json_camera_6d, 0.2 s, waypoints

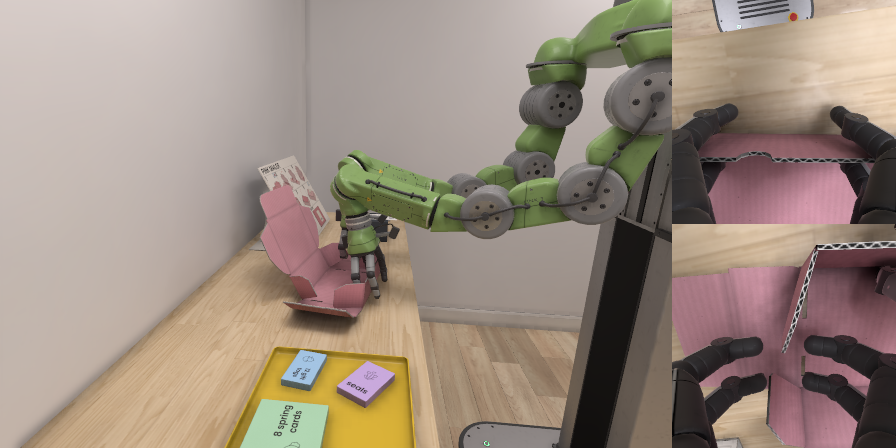R 50 94 1113, -1 96 27, -29 26 -92, 32, tips 18 -24 130, 18 24 130, -18 23 130, -18 -24 130. L 90 150 962, 23 96 18, -29 25 -92, 83, tips 19 49 146, 18 -50 146, -18 -50 146, -18 50 146. Base. Camera 418, 1 -96 -26
{"right": {"position": [0.050, 0.094, 1.113], "rotation": [0.958, 0.085, -0.274, -0.287, 0.258, -0.922], "gripper": 0.032, "thumb": [0.018, -0.024, 0.130], "index": [0.018, 0.024, 0.130], "middle": [-0.018, 0.023, 0.130], "ring": [-0.018, -0.024, 0.130]}, "left": {"position": [0.090, 0.150, 0.962], "rotation": [0.928, -0.159, -0.336, -0.292, 0.248, -0.924], "gripper": 0.083, "thumb": [0.019, 0.049, 0.146], "index": [0.018, -0.050, 0.146], "middle": [-0.018, -0.050, 0.146], "ring": [-0.018, 0.050, 0.146]}, "base": [0.000, 0.000, 0.000]}

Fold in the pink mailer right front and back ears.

{"right": {"position": [0.047, 0.096, 1.108], "rotation": [0.957, 0.098, -0.273, -0.289, 0.254, -0.923], "gripper": 0.023, "thumb": [0.018, -0.020, 0.130], "index": [0.018, 0.018, 0.130], "middle": [-0.018, 0.016, 0.130], "ring": [-0.018, -0.019, 0.130]}, "left": {"position": [0.096, 0.167, 0.964], "rotation": [0.920, -0.196, -0.341, -0.292, 0.241, -0.926], "gripper": 0.083, "thumb": [0.019, 0.050, 0.146], "index": [0.018, -0.050, 0.146], "middle": [-0.018, -0.055, 0.147], "ring": [-0.018, 0.047, 0.148]}, "base": [0.000, 0.000, 0.000]}
